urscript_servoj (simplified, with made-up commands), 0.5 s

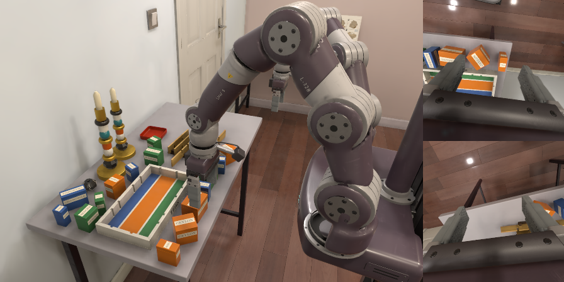R joints 51 36 16 81 0 47 -51, 351 -542 241, 0 0 -100, 0 100 0, 94. L joints -8 17 10 118 0 34 8, 386 146 273, 0 0 -100, 0 100 0, 94. Torso joints 907. Base. Camera 118 705 813, 34 -78 -53, -91 -41 1
right: servoj([0.8836, 0.6320, 0.2713, 1.4204, -0.0006, 0.8190, -0.8833])
right: rq_move(0)
left: servoj([-0.1412, 0.2986, 0.1775, 2.0673, -0.0013, 0.5987, 0.1420])
left: rq_move(0)
set_torso([0.907])
set_base([0.000, 0.000, 0.0000])

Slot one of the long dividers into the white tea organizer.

right: servoj([0.8844, 0.6353, 0.2702, 1.4169, 0.0000, 0.8211, -0.8845])
left: servoj([-0.1438, 0.2996, 0.1772, 2.0660, -0.0028, 0.5998, 0.1460])
set_base([0.061, -0.079, -0.0039])
